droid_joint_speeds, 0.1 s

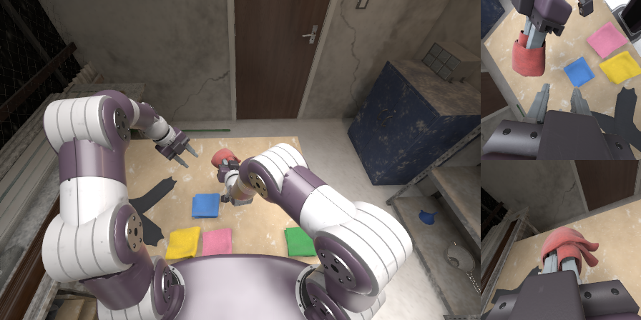R joints -36 17 66 80 -157 51 -168, 517 57 1134, 88 26 -40, 15 -94 -29, 10. L joints 11 17 32 84 29 51 -165, 480 185 1198, 7 -37 -93, -70 64 -31, 40. Torso joints 914. Base. Head 0 52. Camera 18 1 1783, 62 0 -79, 0 -100 0

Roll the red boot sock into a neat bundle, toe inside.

[0.00, 0.00, 0.00, 0.00, 0.00, 0.00, 0.00, 1.00, -0.20, 0.05, -0.04, -0.08, -0.12, -0.08, 0.08, 0.15, 0.000, 0.000, 0.000, 0.00, 0.00, 0.00]
